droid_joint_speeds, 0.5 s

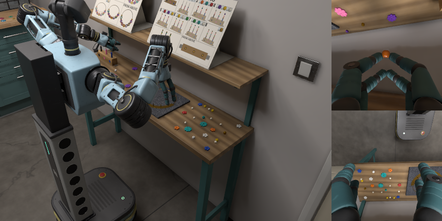R joints 65 110 -29 136 125 -109 -53, 250 -350 1071, 0 0 -100, 0 100 0, 112, tips 19 -66 131, 19 66 131, -19 66 131, -19 -66 131. L joints 22 121 -38 132 -121 8 139, 487 348 996, 81 -23 -54, 28 96 0, 9, tips 19 11 131, 19 -14 131, -19 -7 130, -19 7 129. Torso joints 636. Base. Camera -401 -1116 1706, 54 61 -58, 75 -66 1

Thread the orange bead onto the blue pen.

[0.00, 0.01, -0.02, -0.01, -0.01, 0.01, -0.03, 0.00, 0.000, 0.000, 0.000, 0.000, 0.000, 0.000, 0.000, 0.000, 0.000, 0.000, 0.000, 0.000, 0.00, -0.01, 0.02, 0.00, 0.00, 0.03, 0.00, 1.00, 0.000, 0.000, 0.000, 0.000, 0.000, 0.000, 0.000, 0.000, 0.000, 0.000, 0.000, 0.000, 0.000, -0.080, 0.253, 0.025]
